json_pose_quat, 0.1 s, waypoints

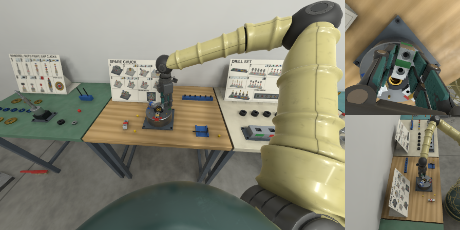R 677 -130 976, 0 0 -100, -98 -20 0, 35. Base. Head -15 45. Camera 129 -22 1425, 68 -18 -71, -26 -97 0
{"arm": {"position": [0.677, -0.130, 0.976], "rotation": [0.002, 0.776, -0.631, -0.001], "gripper": 0.035}, "base": [0.000, 0.000, 0.000], "head": [-0.261, 0.785]}

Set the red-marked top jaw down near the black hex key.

{"arm": {"position": [0.676, -0.127, 0.985], "rotation": [-0.002, 0.776, -0.631, 0.003]}, "head": [-0.244, 0.778]}
